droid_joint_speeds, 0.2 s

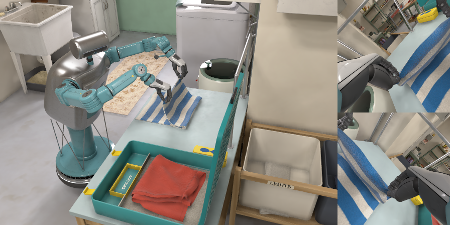R joints 130 32 -84 85 74 -75 44, 705 -132 947, 10 2 -99, 97 21 10, 0, tips 17 39 124, 22 54 126, 8 50 125. L joints 124 32 -75 85 69 -80 42, 705 137 947, 10 -2 -100, -97 20 -10, 0, tips 18 -43 122, 23 -58 126, 5 -52 123. Torso joints 69. Base. Camera 1224 -1501 1893, -28 77 -57, 95 32 -4

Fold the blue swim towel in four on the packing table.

[-0.06, 0.22, 0.00, 0.46, -0.13, 0.04, 0.22, 1.00, 0.000, 0.000, 0.000, 0.000, 0.000, 0.000, 0.000, 0.000, 0.000, -0.10, 0.20, 0.02, 0.48, -0.11, 0.03, 0.24, 1.00, 0.000, 0.000, 0.000, 0.000, 0.000, 0.000, 0.000, 0.000, 0.000, 0.000, 0.000, 0.000, 0.00]
